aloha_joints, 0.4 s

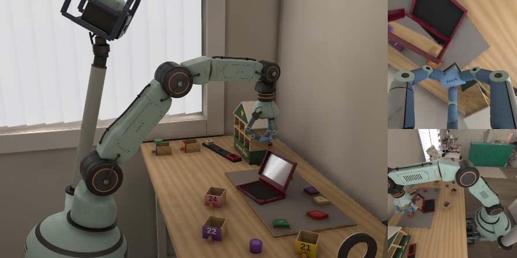R joints -11 22 61 -3 82 -95, 572 97 916, 1 0 -100, -28 96 -1, 33, tips 0 -27 133, 20 12 132, -20 12 133. Torso joints 52. Base. Camera -23 -1342 1467, 21 93 -31, 97 -23 -1
[-0.190, 0.389, 1.070, -0.049, 1.438, -1.665, 0.24, 0.000, -0.027, 0.133, 0.020, 0.012, 0.132, -0.020, 0.012, 0.133, 0.052, 0.000, 0.000, 0.000]

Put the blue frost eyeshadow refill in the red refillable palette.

[-0.081, 0.194, 1.398, -0.030, 1.316, -1.412, 0.13, 0.000, -0.021, 0.130, 0.016, 0.008, 0.129, -0.014, 0.007, 0.129, 0.052, 0.000, 0.000, 0.000]
